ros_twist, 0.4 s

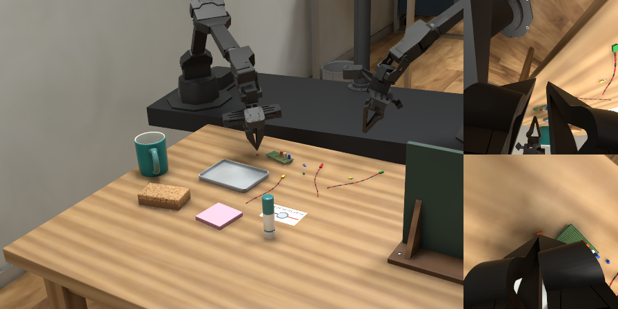R 411 -82 28, -5 7 -100, -56 83 8, 0. L 298 176 74, 16 -37 -91, 96 25 7, 16. Camera 1861 679 791, -78 -45 -43, -47 88 -7

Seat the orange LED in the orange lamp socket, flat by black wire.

right_twist: {linear: {x: -0.009, y: -0.009, z: -0.026}, angular: {x: 0.00, y: -0.01, z: 0.02}}
right_gripper: {position: 0.000}
left_twist: {linear: {x: 0.000, y: 0.000, z: 0.000}, angular: {x: 0.00, y: 0.00, z: 0.00}}
left_gripper: {position: 0.016}
